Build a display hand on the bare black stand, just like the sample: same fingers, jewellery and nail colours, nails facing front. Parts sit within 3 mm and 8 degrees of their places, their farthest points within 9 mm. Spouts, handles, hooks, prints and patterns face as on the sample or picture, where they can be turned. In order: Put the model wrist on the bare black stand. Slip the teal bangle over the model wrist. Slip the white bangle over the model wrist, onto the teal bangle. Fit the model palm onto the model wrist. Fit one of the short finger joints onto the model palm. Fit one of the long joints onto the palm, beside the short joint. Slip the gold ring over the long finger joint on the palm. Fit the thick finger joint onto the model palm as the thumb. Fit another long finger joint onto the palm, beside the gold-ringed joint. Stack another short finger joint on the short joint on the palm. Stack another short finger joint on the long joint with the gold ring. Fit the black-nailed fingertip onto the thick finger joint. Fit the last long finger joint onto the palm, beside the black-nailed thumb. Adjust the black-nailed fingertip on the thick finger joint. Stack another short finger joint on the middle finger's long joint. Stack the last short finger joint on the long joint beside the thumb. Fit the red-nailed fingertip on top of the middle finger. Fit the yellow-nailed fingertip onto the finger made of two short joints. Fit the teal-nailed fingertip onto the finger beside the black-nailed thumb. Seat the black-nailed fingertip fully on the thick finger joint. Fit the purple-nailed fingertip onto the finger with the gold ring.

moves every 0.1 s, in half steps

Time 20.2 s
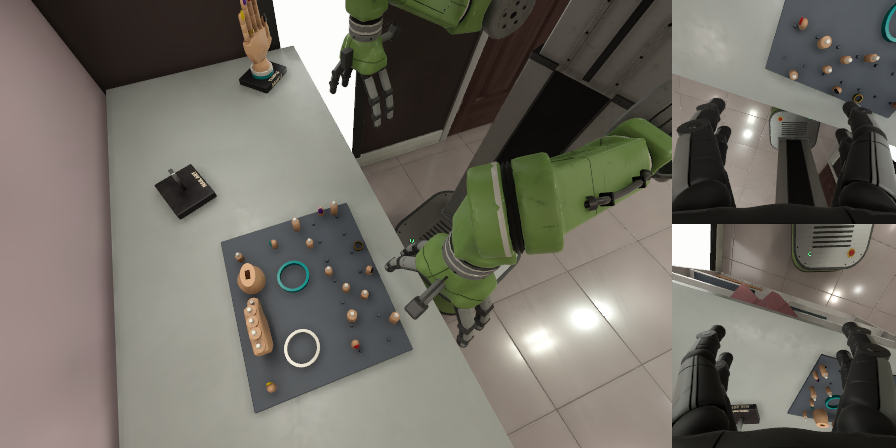C562 R517617392500600500563500423126t518426647i518574647m482574647r482426647e585581417 L540617282500600500437500577126t518574647i518426647m482426647r482574647e607569318

R502498501 L502498501
R495494501505500503500t500506500i500494500m500494500r500506500
R482490503513500505500t500512500i500489500m500489500r500511500
R469484505520500510500t500511500i500489500m500489500r500511500
R459478506526500511500t500509499i500489499m500489499r500511499
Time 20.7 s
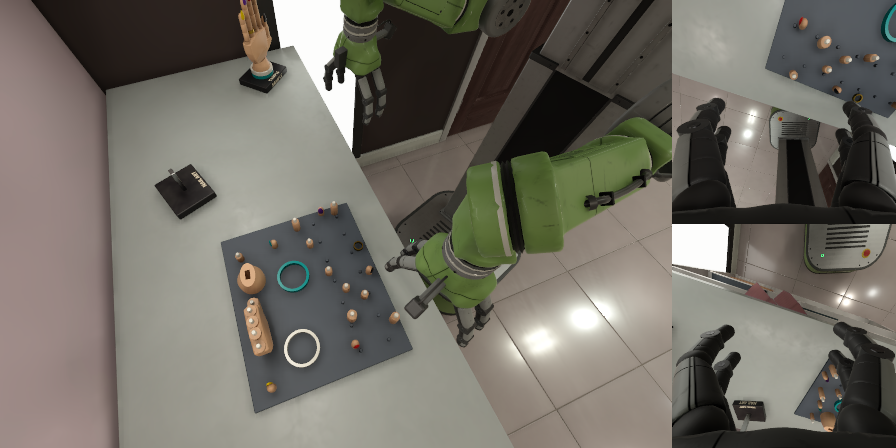C562 R512615393495599511563511423109t518438647i518562647m482562647r482438647e582579416 L540617282500600500437500577126t518574647i518426647m482426647r482574647e607569318

R455476506528500512500t500506500i500489500m500489500r500511500
R452474506529500515500t500505500i500489500m500489500r500511500
R452474506529500515500t500506500i500488500m500488500r500512500
R454476507530500513500t500507500i500489500m500489500r500511500
R456476507530500513500t500508500i500489500m500489500r500511500
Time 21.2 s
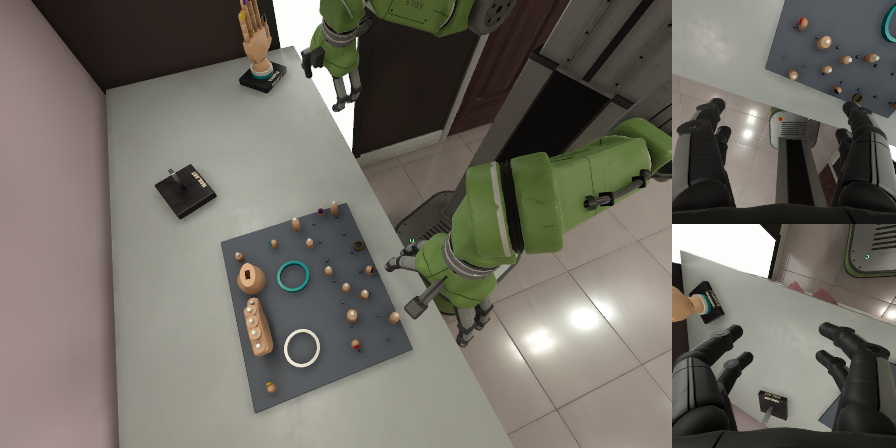C562 R499609395485592537560538430082t518448647i518546647m482546647r482454647e573575410 L540617282500600500437500577126t518574647i518426647m482426647r482574647e607569318

R456478507527500514500t500508500i500490500m500490500r500510500
R466482506522498511500t500508500i500495500m500495500r500505500
R482488503514498508500t500509500i500496500m500496500r500504500
R493494500t500509500
R499496502t500507499i500484497m500484497r500516497
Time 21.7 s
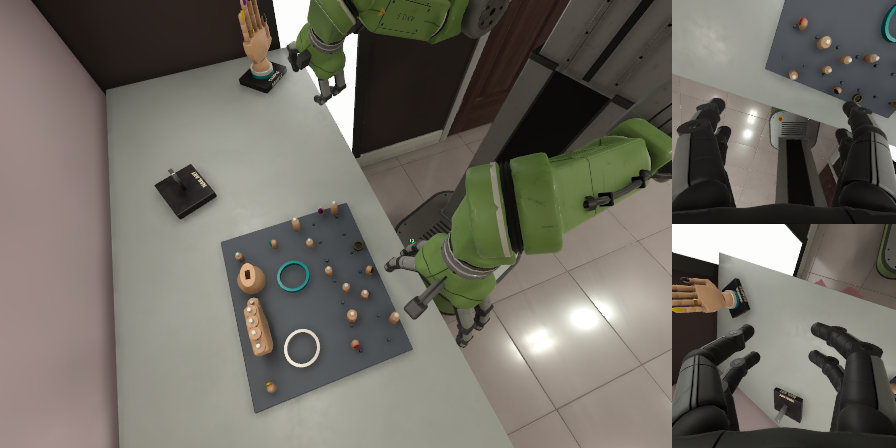C562 R492605397479585549558551436061t518461647i518538647m482538647r482462647e568574406 L540617282500600500437500577126t518574647i518426647m482426647r482574647e607569318

Rt500501500i500499500m500499500r500501500
Rt500501500
hold
hold
hold
R504498500
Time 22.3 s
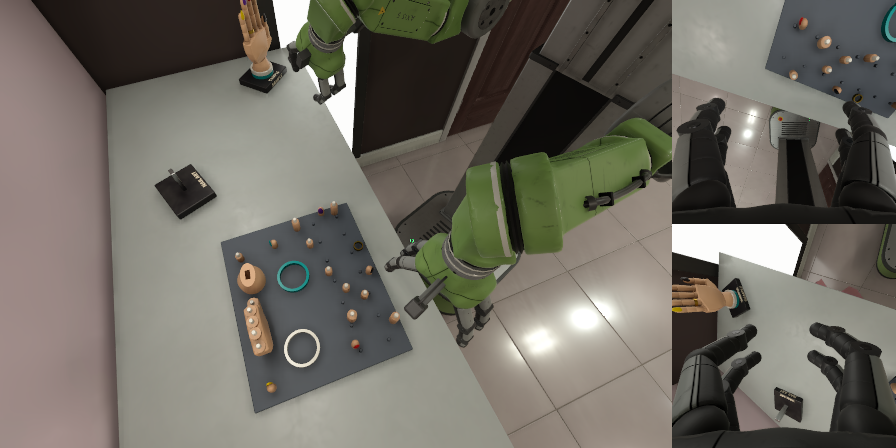C562 R492605397479585549558551436058t518463647i518537647m482537647r482463647e568574406 L540617282500600500437500577126t518574647i518426647m482426647r482574647e607569318

hold
hold
R502500501
R493512500496496495500
R480526498490490489500e485488498 Le498502499
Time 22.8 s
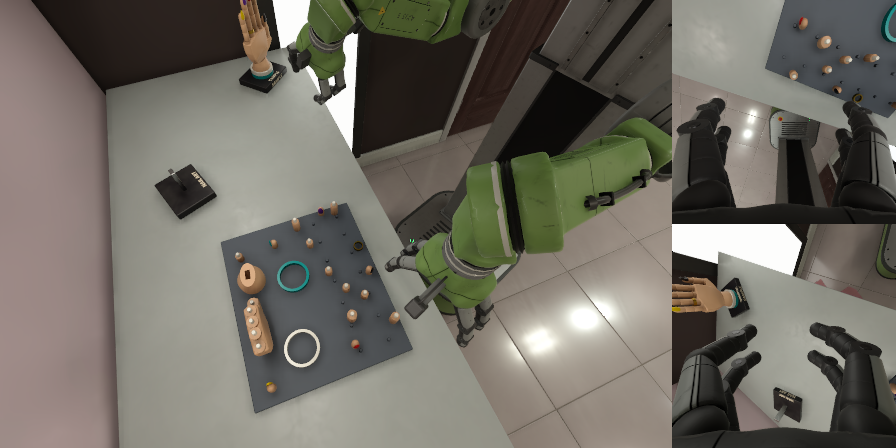C562 R491606397479585548559550436058t518463647i518537647m482537647r482463647e567574406 L540617282500600500437500577126t518574647i518426647m482426647r482574647e607569318

R471540494486486485500
R466550494482482483500
R462554494478480482500
R462552494478478482500
R462552494479478485500
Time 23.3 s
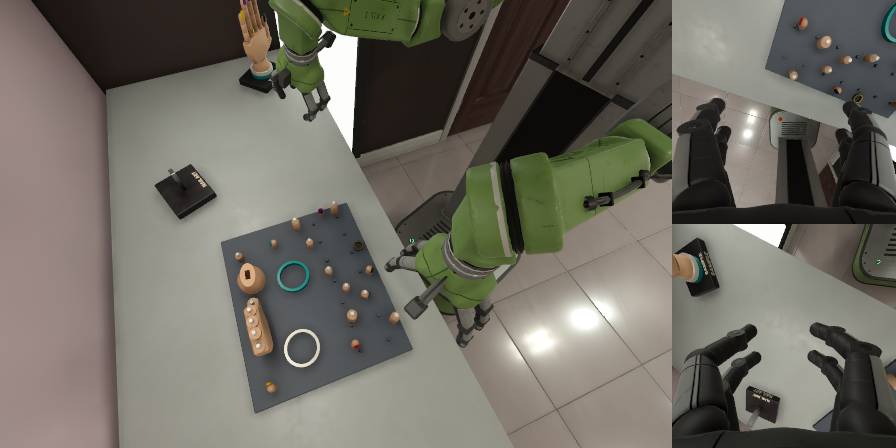C562 R482619394488594531575529441058t518463647i518537647m482537647r482463647e559575406 L540617282500600500437500577126t518574647i518426647m482426647r482574647e607570318

R462552494478478487500
R464550495478480487500
R468544495479482488500
R479532497485486494500
R488518497490492497500
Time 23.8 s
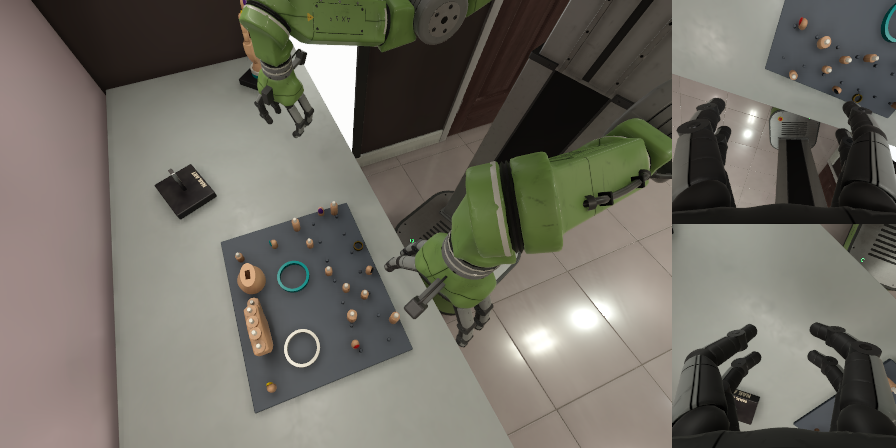C562 R473632392496599513587510451058t518463647i518537647m482537647r482463647e550577407 L540617282500600500437500577126t518574647i518426647m482426647r482574647e607570318

R498506499496496500500 L504500500
hold
hold
hold
B500500501
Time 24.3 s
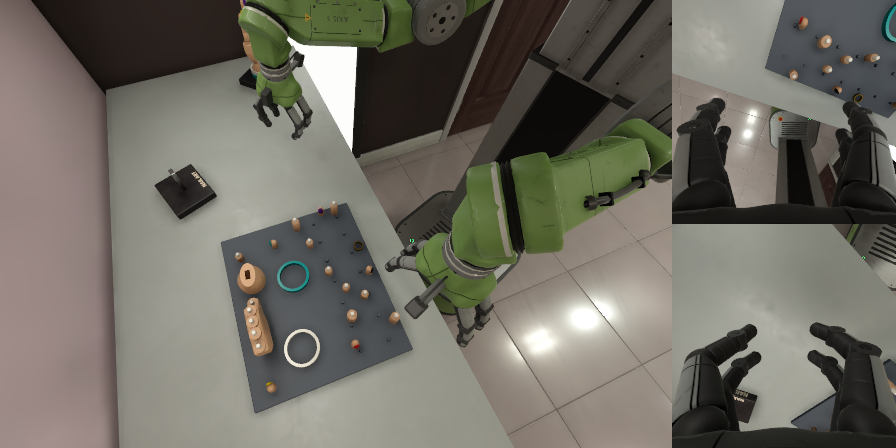C562 R472633392496599511587509452058t518463647i518537647m482537647r482463647e549577407 L540618282500600500437500577126t518574647i518426647m482426647r482574647e607570318

B501497507
B503492518
R500498500 B506485532
B509480545
B511475556
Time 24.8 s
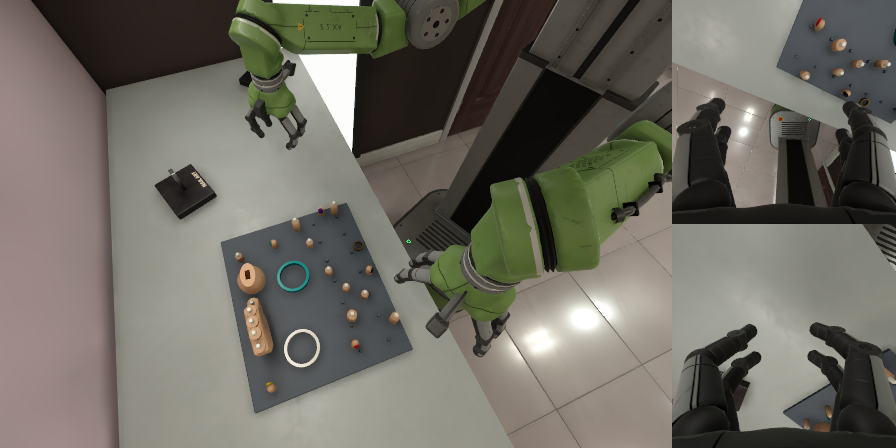C562 R468632381494599510591509460058t518463647i518537647m482537647r482463647e543577402 L545617277500600500430500572126t518574647i518426647m482426647r482574647e608570319

B513471565
B515468571
B516467576
B516466578
B516466577
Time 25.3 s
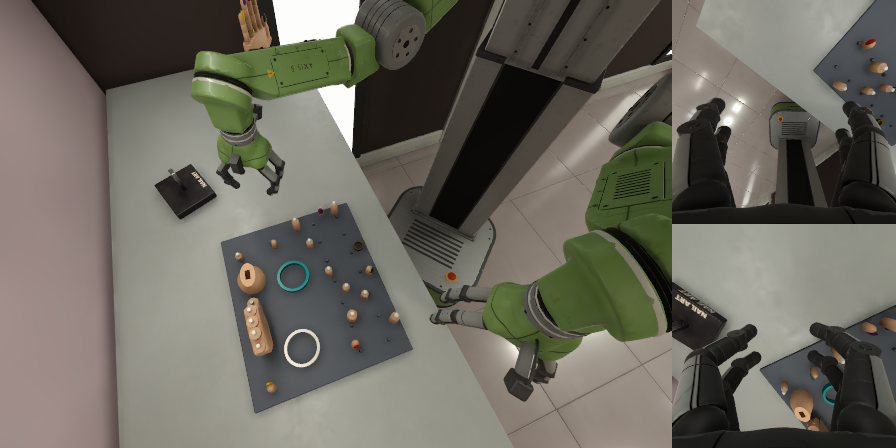C562 R459633346492599509598509485058t518463647i518537647m482537647r482463647e526577386 L560618266500600500414500551126t518574647i518426647m482426647r482574647e611570322

B515468573
B514471568
B512474561
B510477550
B507483538
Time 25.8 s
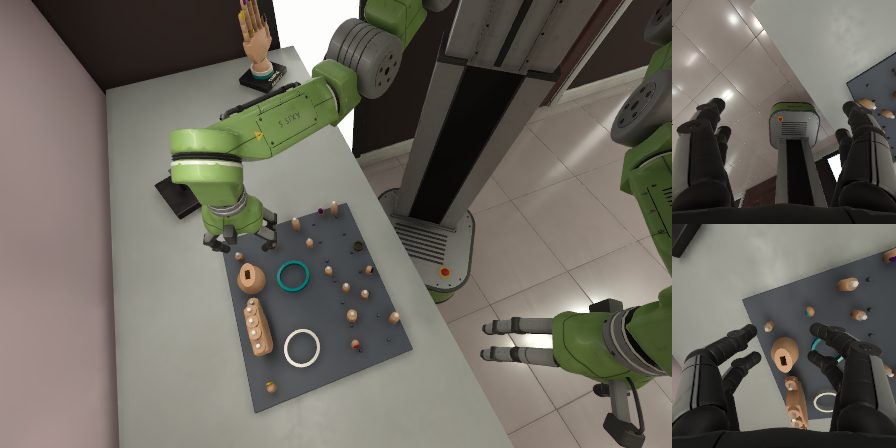C562 R459633312490599507599509509058t518463647i518537647m482537647r482463647e515577367 L577618258500600501404500529126t518574647i518426647m482426647r482574647e612570326

B505489525
B502495512
hold
hold
hold
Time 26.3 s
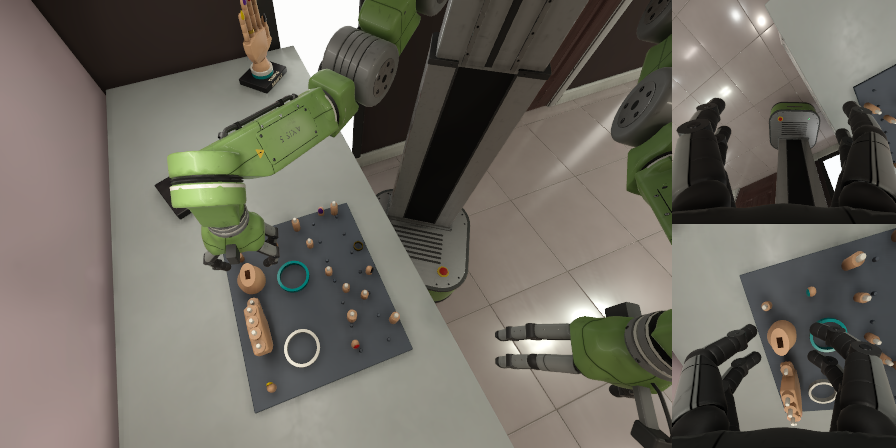C562 R461633306490599506599509513058t518463647i518537647m482537647r482463647e514577363 L581617258500600500403500525126t518574647i518426647m482426647r482574647e613570326

hold
hold
R495506492498496496500
R492510486495492492500
R491516480493490489500
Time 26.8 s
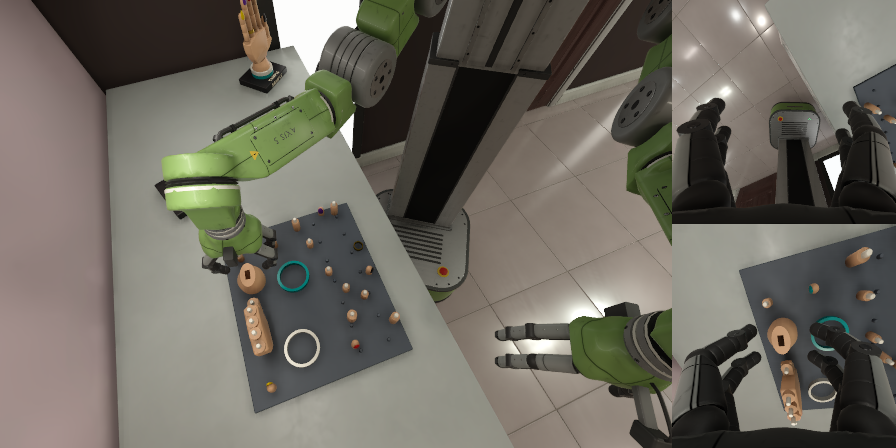C562 R459634305493600505599506516058t518463647i518537647m482537647r482463647e512577362 L580618258500600500403500525126t518574647i518426647m482426647r482574647e613570326

R491518480493488489500
R494520487494490490500
R498518492495494492500
R499512497
R502508501
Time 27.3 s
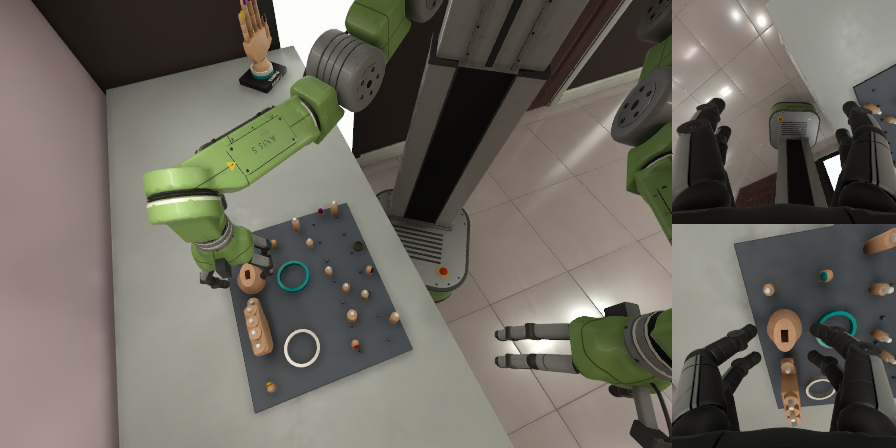C562 R458639301501600500597499522058t518463647i518537647m482537647r482463647e508576359 L580618258500600500403500525126t518574647i518426647m482426647r482574647e613570326

hold
hold
hold
hold
hold
R503516502500498500500
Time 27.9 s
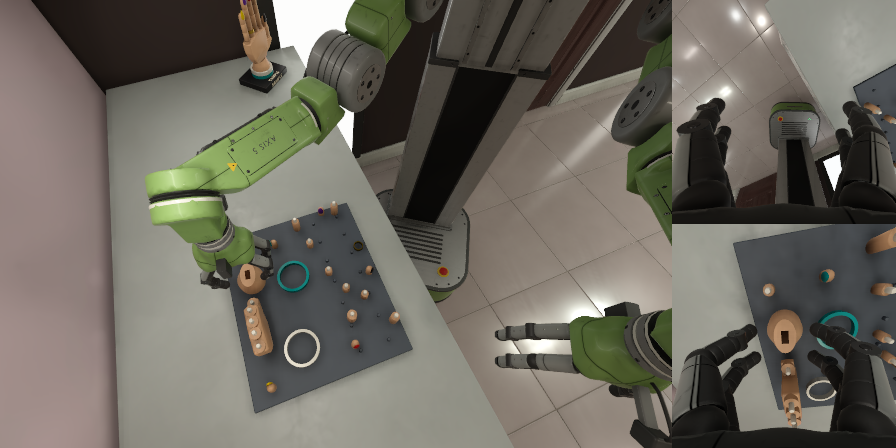C562 R458640301500600500597500522058t518463647i518537647m482537647r482463647e508576360 L580618258500600500403500525126t518574647i518426647m482426647r482574647e613570326

R505536503
R505548503499498502500
R503548502499498502500
R502534501
R502514501
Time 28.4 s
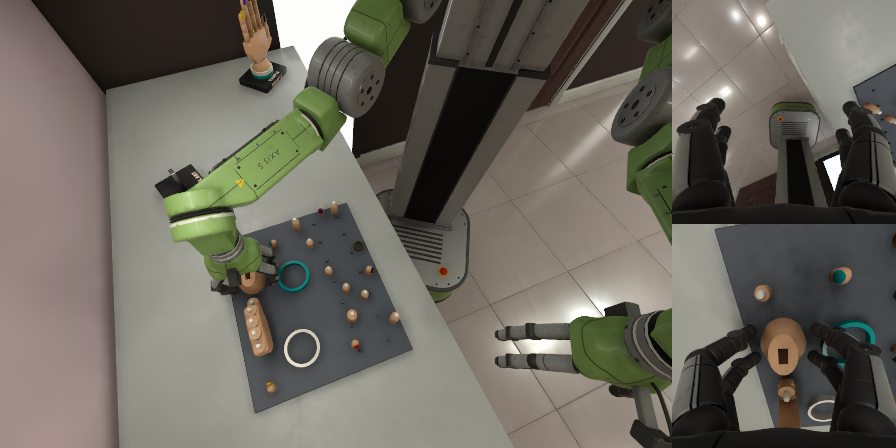C562 R458651301500600500597500524058t518463647i518537647m482537647r482463647e508579359 L580618258500600500403500525126t518574647i518426647m482426647r482574647e613570326

R502504501
R503500502
hold
hold
hold
Rt500503500i500497500m500497500r500503500
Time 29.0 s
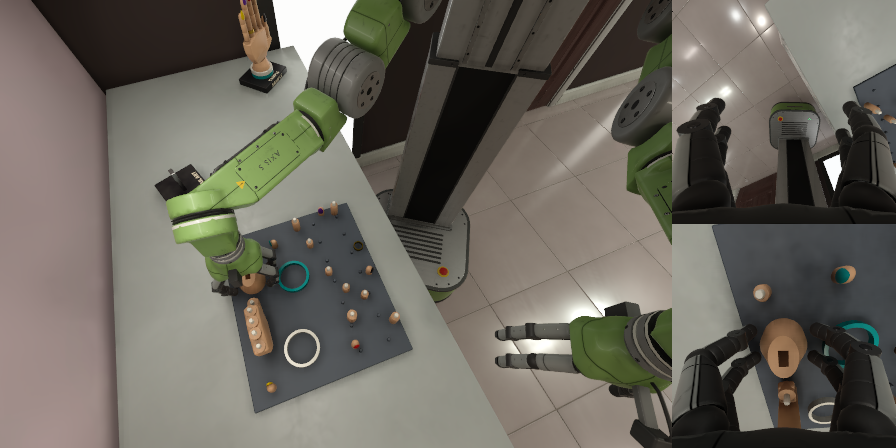C562 R458652301500600500597500524058t518463647i518537647m482537647r482463647e508579359 L580618258500600500403500525126t518574647i518426647m482426647r482574647e613570326

R503498502t500508500i500491500m500491500r500509500
Rt500512500i500488500m500488500r500512500
Rt500512500i500488500m500488500r500512500
R502498501t500504499i500494499m500494499r500506499
Rt500511497i500483495m500483495r500517495
Rt500519492i500471488m500471488r500528488
Rt500523491i500467486m500468486r500532486
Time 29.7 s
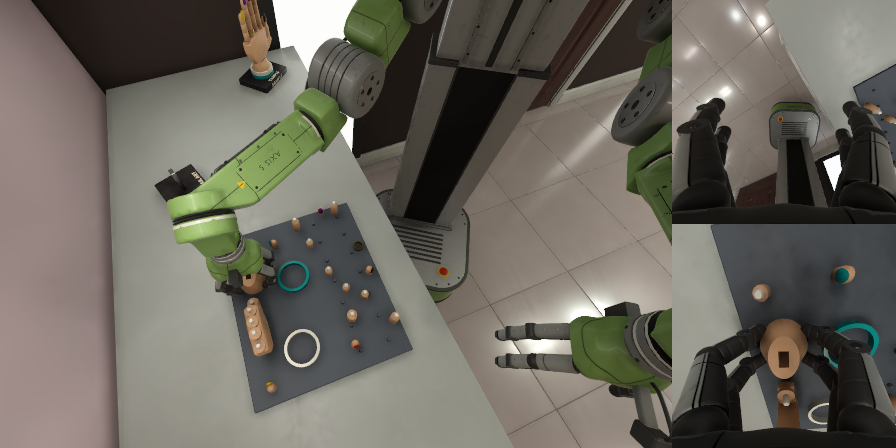C562 R458652301500600500597500524036t519474646i518526646m482526646r482474646e508579360 L580618258500600500403500525126t518574647i518426647m482426647r482574647e613570326

Ri500469487m500469487
R502494501
R501478503500498500500t499521492i500469487
R498460508
R481442528500492500500
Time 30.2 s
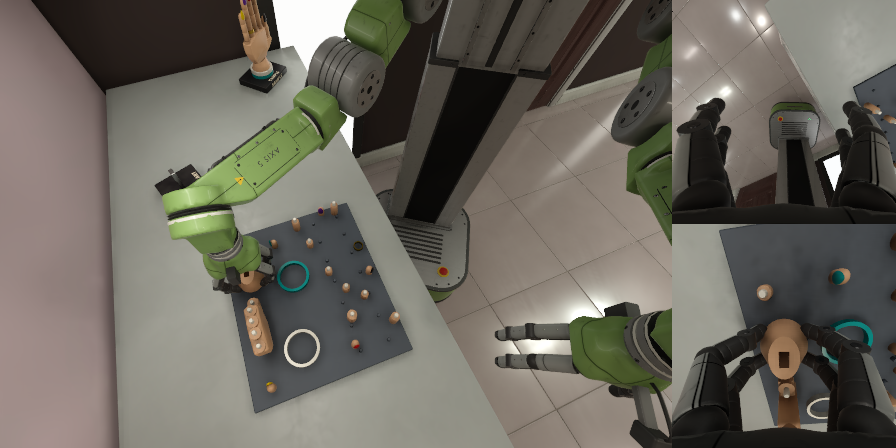C562 R458648301500600500597500525035t519475646i518526646m482525646r482475646e508579360 L580618258500600500403500525126t518574647i518426647m482426647r482574647e613570326

R460432551500484500500
R446436568500480500500
R438446577502480501500
R436454581502480501500
R434458580500480500500
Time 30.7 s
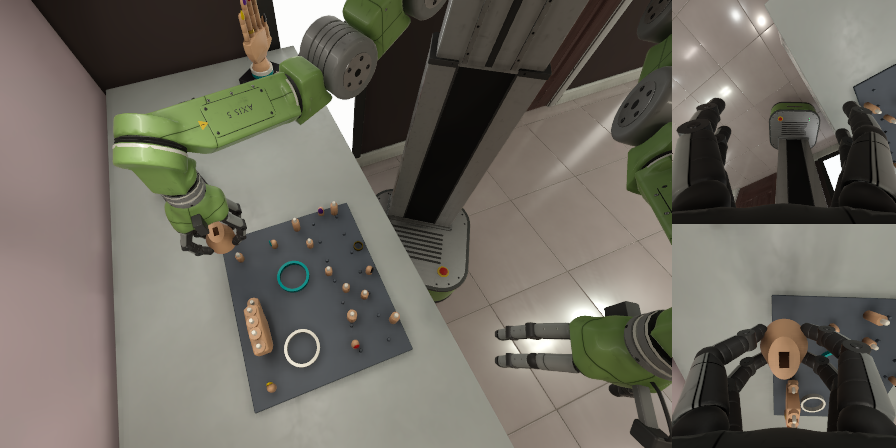C562 R444633318499600499591501540035t519475646i518526646m482525646r482475646e504575367 L580617258500600500403500525126t518574647i518426647m482426647r482574647e613570326

R435462582501480498500
R432462583502480501500
R434466584502480501500
R434470584502480501500
R435474582502480501500
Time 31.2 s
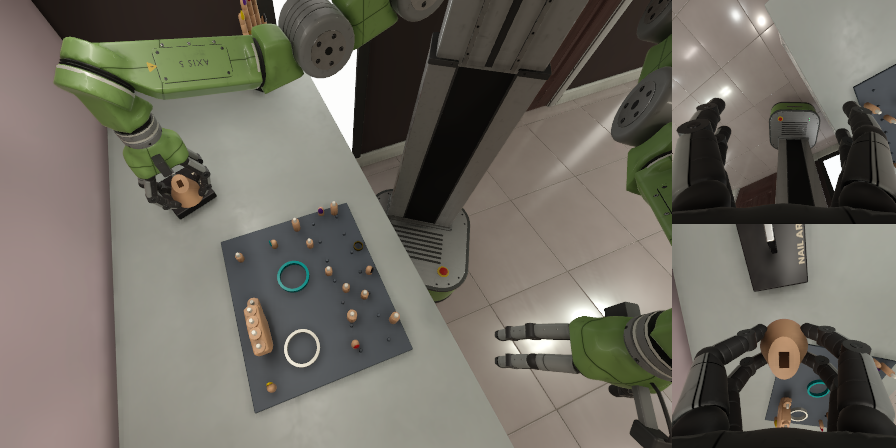C562 R426624340500600500583500556035t519475646i518526646m482525646r482475646e495569373 L580618258500600500403500525126t518574647i518426647m482426647r482574647e613570326

R439482575502482501500
R453496560500486500500
R469506540500490500500
R488510521
R498508508501498503500
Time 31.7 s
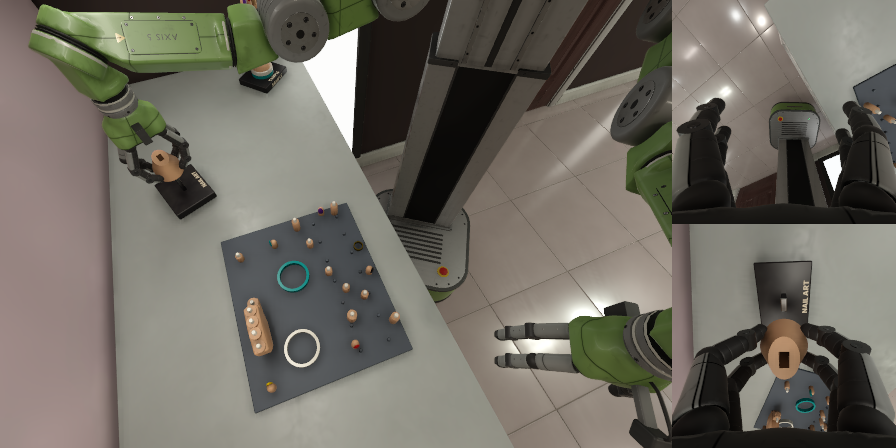C562 R414624353501600500576499566035t519475646i518526646m482525646r482475646e488565377 L580618258500600500403500525126t518574647i518426647m482426647r482574647e613570326

hold
R504500500
hold
hold
hold
hold
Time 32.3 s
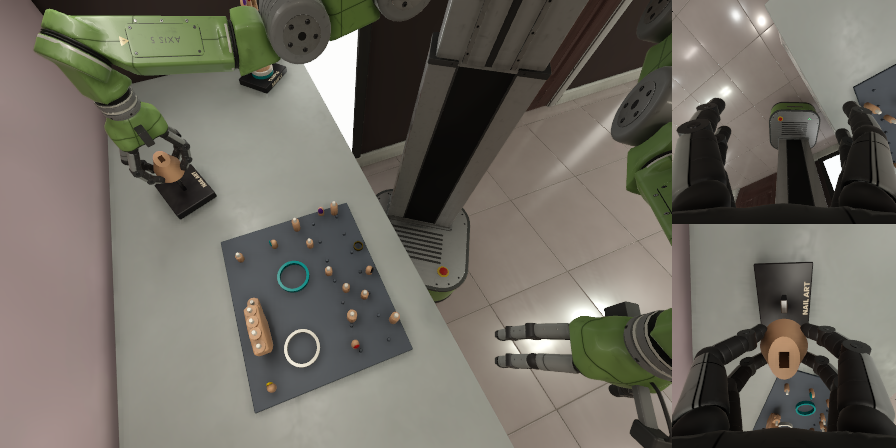C562 R414625353500600500575500566035t519475646i518526646m482525646r482475646e488566377 L580618258500600500403500525126t518574647i518426647m482426647r482574647e613570326

hold
R504496500
hold
R503496502
R503496502
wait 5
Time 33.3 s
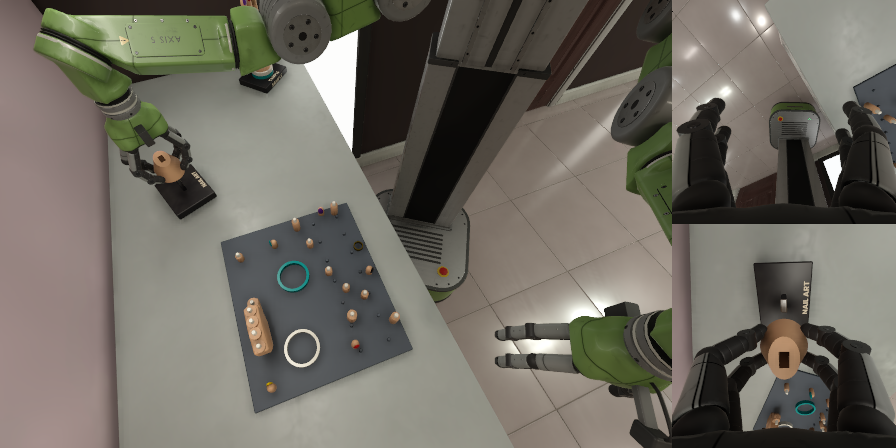C562 R415625353500600500575500566035t519475646i518526646m482525646r482475646e488566377 L580618258500600500403500525126t518574647i518426647m482426647r482574647e613570326

R492504514
R482510526502500501500
R475518534
R475524534502500501500
R484526523
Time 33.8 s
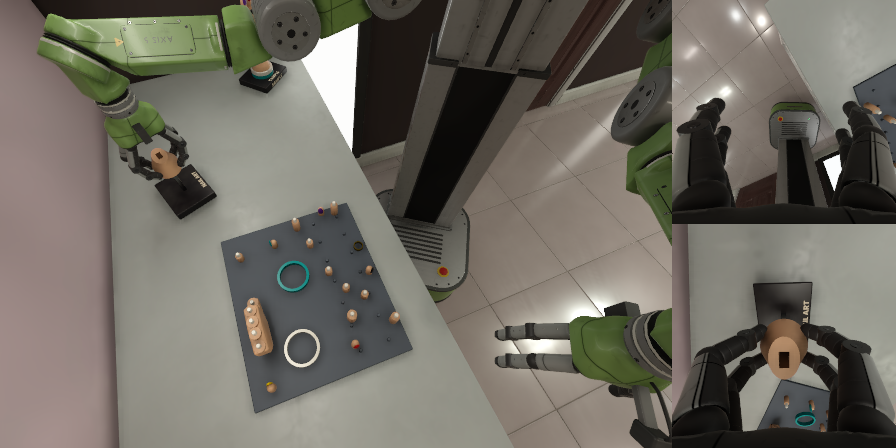C562 R409630360500600501575499566035t519475646i518526646m482525646r482475646e485566379 L580618258500600500403500525126t518574647i518426647m482426647r482574647e613570326

R495528509501500503500
R502534501
R504542500
R503548502
R502552501
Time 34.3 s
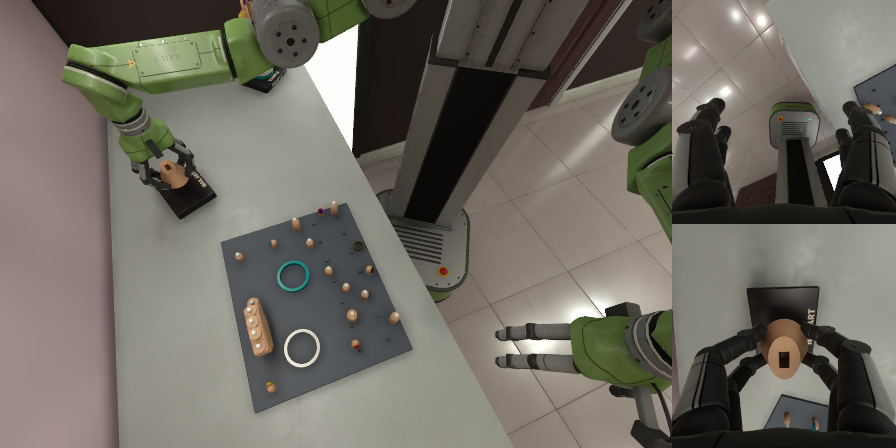C562 R409641360499600502575500566035t519475646i518526646m482525646r482475646e484569379 L580618258500600500403500525126t518574647i518426647m482426647r482574647e613570326

R502550501
R502542501
R503526502
R503512502
R503506502m501469487r501530488
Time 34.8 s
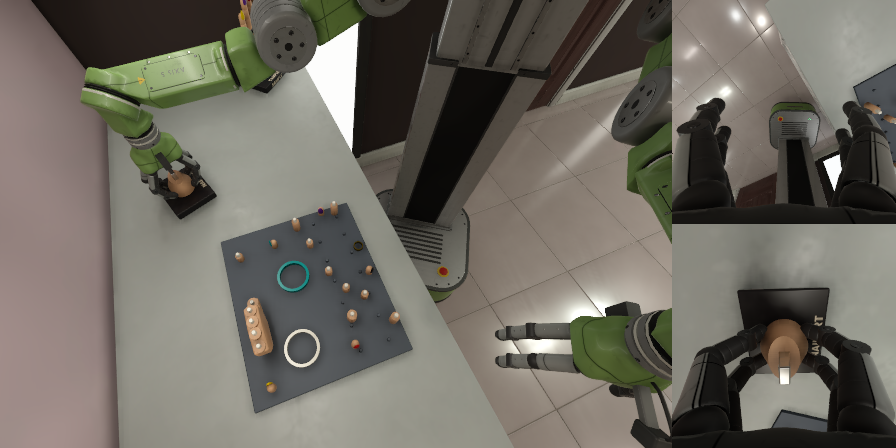C562 R409649360499600501575500566035t519475646i518526646m482526646r482475646e483571379 L581618258500600500403500525126t518574647i518426647m482426647r482574647e613570326

hold
hold
R503502502t500516495i500475491m500476492r501523492
R503498502t500505499i500491498m500491498r500508498
Rt500499500i500501500m500501500r500499500
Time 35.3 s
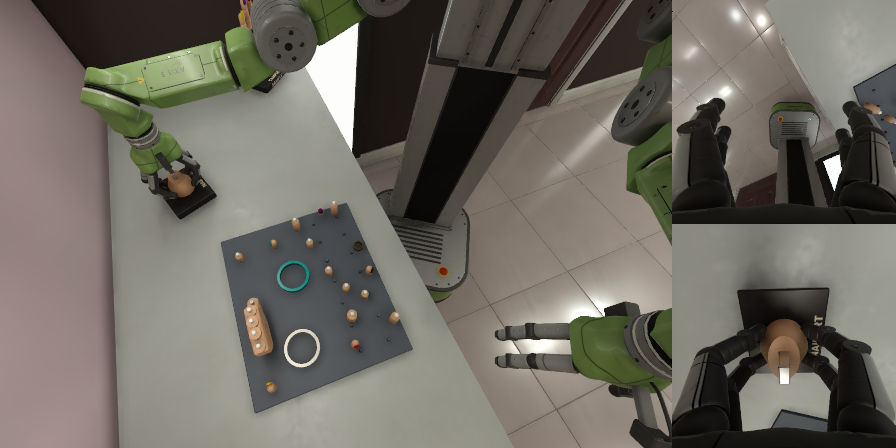C562 R409649360499600501575500566037t519474646i518526646m482526646r482474646e483571379 L580618258500600500403500525126t518574647i518426647m482426647r482574647e613570326

R503498502t500499500i500501500m500501500r500499500
Rt500498500i500501500m500501500r500499500
Rt500498500i500502500m500501500r500498500
Rt500494500i500506500m500506500r500495500
Rt499487500i500513500m500513500r500487500
Rt499486500i500514500m500514500r500485500
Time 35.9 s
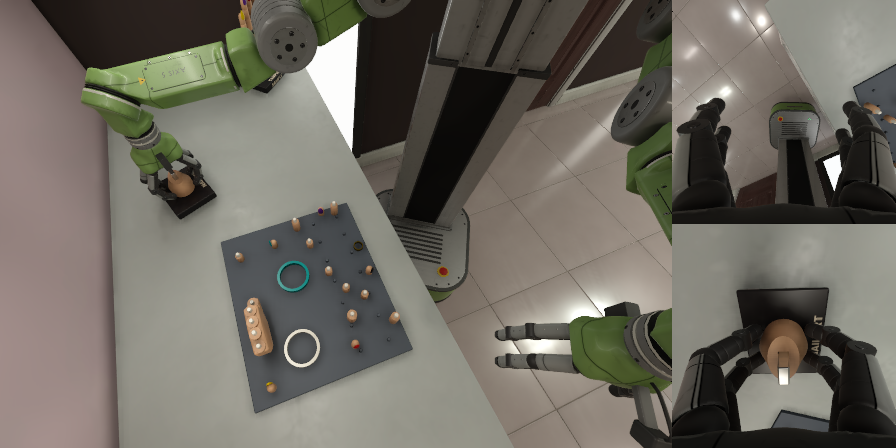C562 R409649360499600501575500566051t519466646i518533646m482533646r482468646e483571379 L580618258500600500403500525126t518574647i518426647m482426647r482574647e613570326

R502494501t500491500i500510500r500489500
R502480501
R504462500
R512442495
R524434484
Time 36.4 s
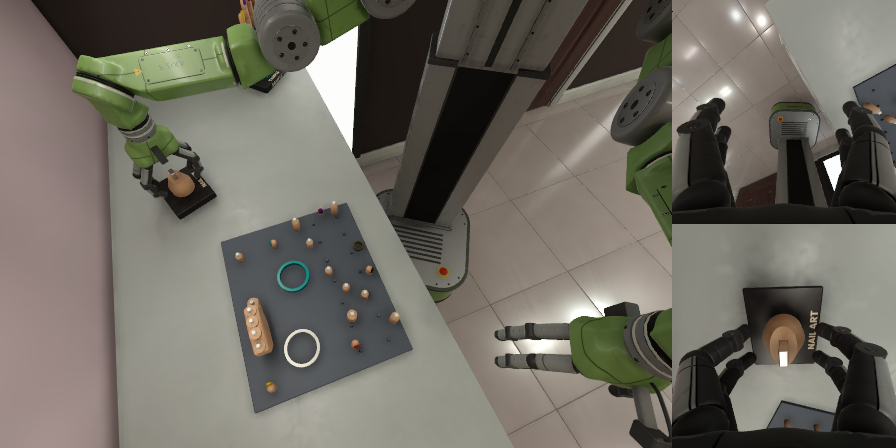C562 R409642360498600501575500566069t519458646i518543646m482543646r482457646e485570379 L580618258500600500403500525126t518574647i518426647m482426647r482574647e613570326

R550446462e537494489 Le499502497
R578464444
R591480433
R593490430499502497500
R594496428
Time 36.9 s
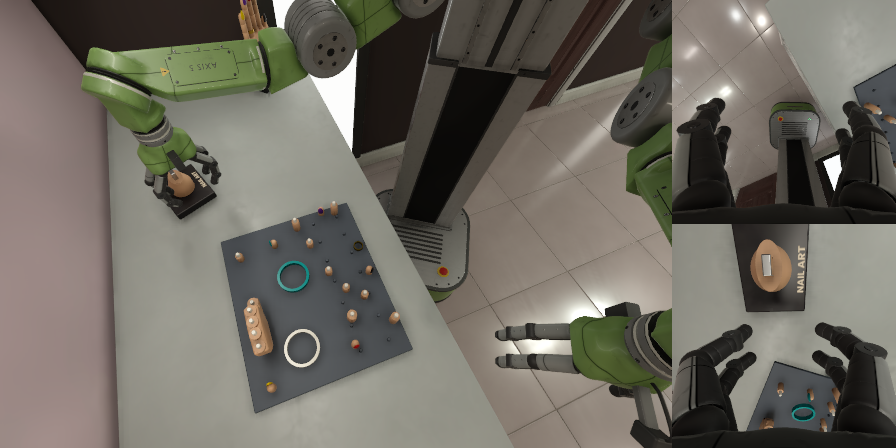C562 R428633345498600501576500565069t519458646i518543646m482543646r482457646e499573376 L581618258500600500403500525126t518574647i518426647m482426647r482574647e613570326

R593500430
R593502430
R593502430499502497500
R593504430
R593506430497502498500
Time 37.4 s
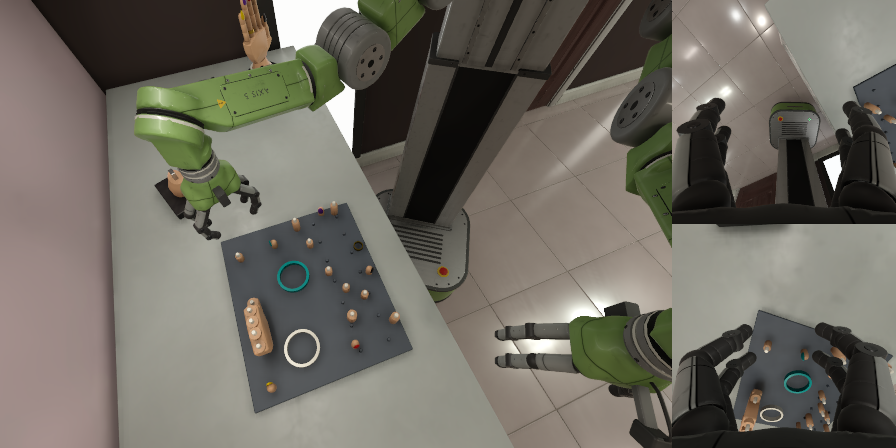C562 R451634326499600501576500564069t519458646i518543646m482543646r482457646e512577373 L580618258500600500403500525126t518574647i518426647m482426647r482574647e612570326

R591510429
R590512430
R588514434
R582518440
R564522452498502499500
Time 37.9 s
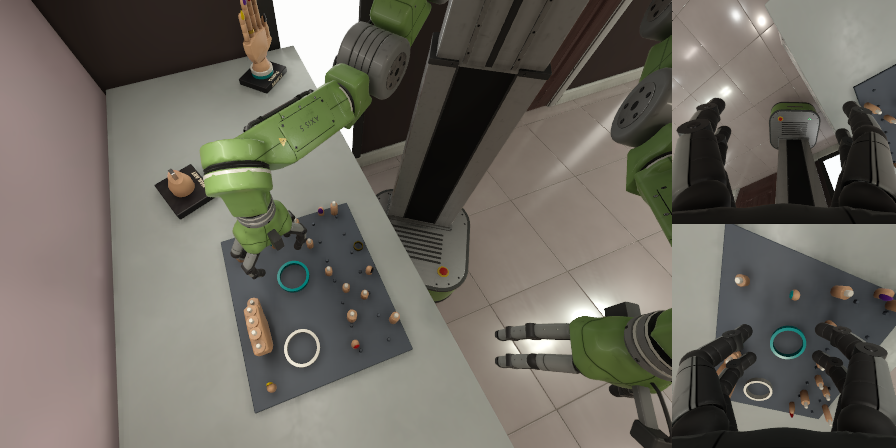C562 R474638308499600501577500564069t519458646i518543646m482543646r482457646e520580370 L580618258500600500403500525126t518574647i518426647m482426647r482574647e613570326

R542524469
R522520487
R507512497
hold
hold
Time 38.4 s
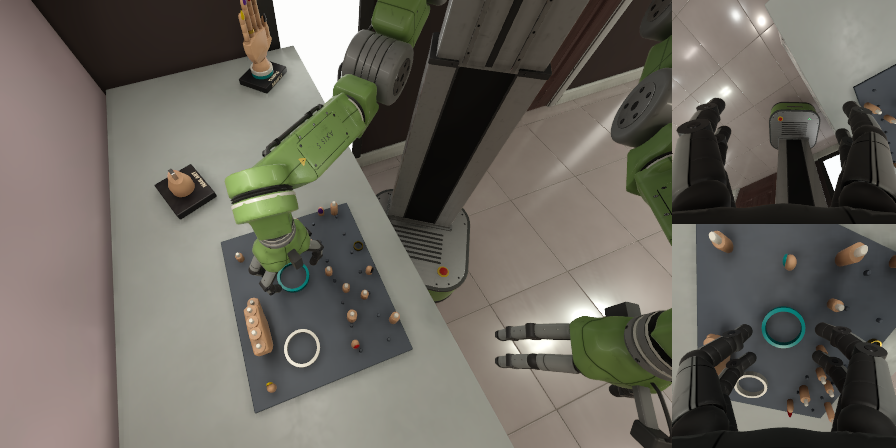C562 R480642303500600500577500563069t519458646i518543646m482543646r482457646e521581369 L580618258500600500403500525126t518574647i518426647m482426647r482574647e613570326

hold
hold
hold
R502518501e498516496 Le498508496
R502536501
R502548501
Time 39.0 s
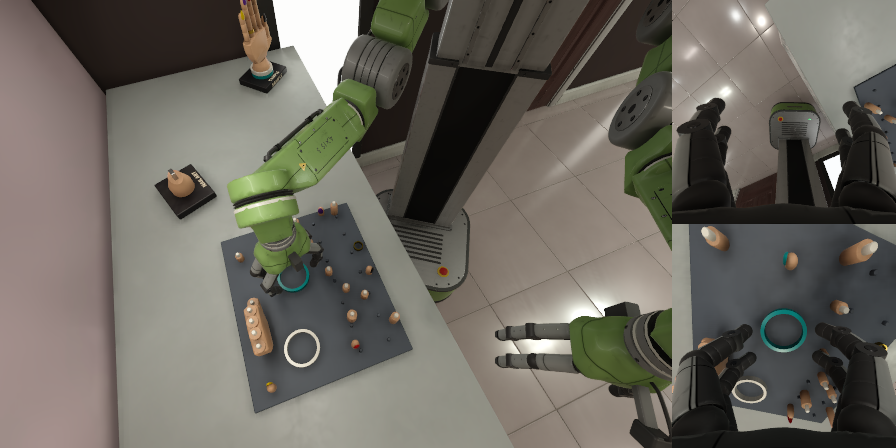C562 R480646303500600500577500563069t519458646i518543646m482543646r482457646e521584369 L580618258500600500403500525126t518574647i518426647m482426647r482574647e612572326

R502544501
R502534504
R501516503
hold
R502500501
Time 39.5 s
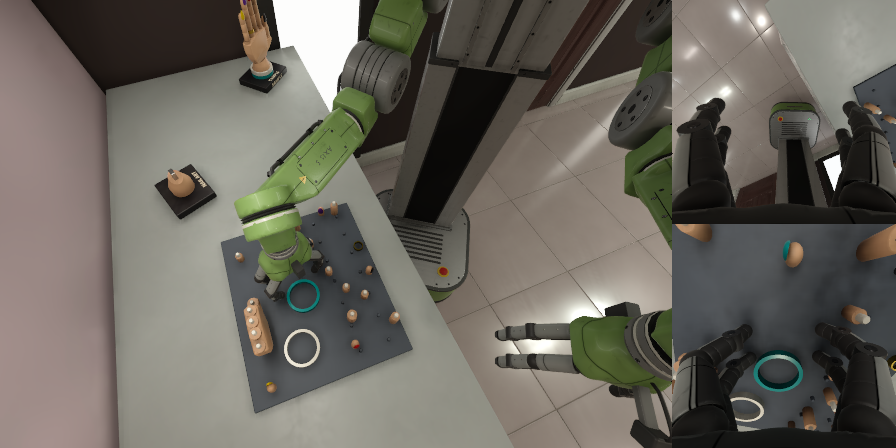C562 R480654303500600500577500563069t519458646i518543646m482543646r482457646e521585368 L580618258500600500403500525126t518574647i518426647m482426647r482574647e612571326

hold
hold
hold
R502480501
R502462501
R503450499500506500500
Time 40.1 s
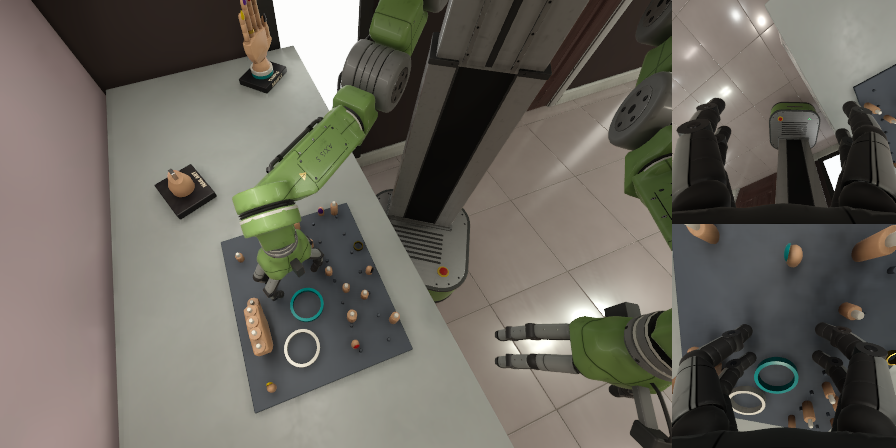C562 R480650303500600500577500563070t519458646i518543646m482543646r482457646e521585369 L580618258500600500403500525126t518574647i518426647m482426647r482574647e612571326

R504450498501514498500
R509456489501524498500
R514468480500532500500
R516476472500538500500
R518482469500538500500
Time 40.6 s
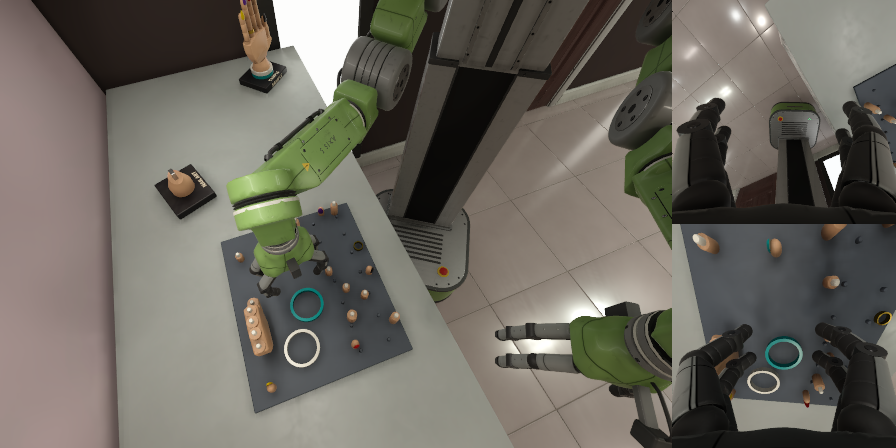C562 R482640299500600500590500544070t519458646i518543646m482543646r482457646e521582366 L580618258500600500403500525126t518574647i518426647m482426647r482574647e612571326

R519490467500536500500
R518498469500534500500
R514506480500526500500
R508512491498518499500
R505514499498510499500
